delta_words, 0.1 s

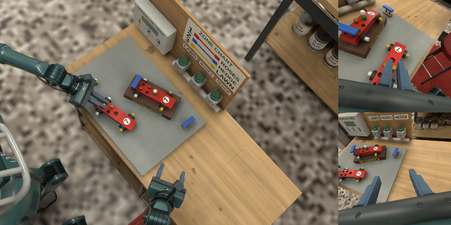R 160 1207 224, 27 57 78, 94 2 -34, 62. L -81 1312 490, 76 60 -25, -31 0 -95, 11. Base. Camera 1420, 12 94 33, 99 -12 0

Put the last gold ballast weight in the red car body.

R right 0 tipaway 0 L left 8 down 22 away 9 ccw 1 close 11 B500500500
